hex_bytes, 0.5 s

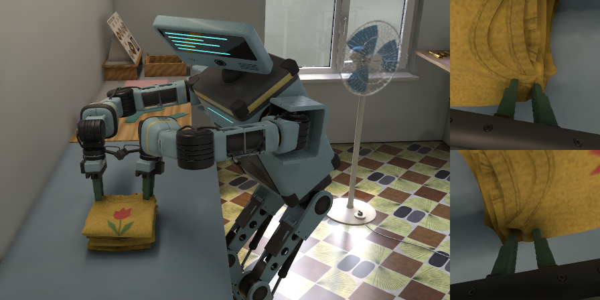R -399 761 1392, 4 99 -15, 7 -16 -99, 25. L -248 769 1410, -9 98 -15, 24 17 96, 22. Base. Camera 853, 0 40 92, 100 0 0

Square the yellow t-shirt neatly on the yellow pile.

8007F5843800800800C64800800800800800800CD6800800800
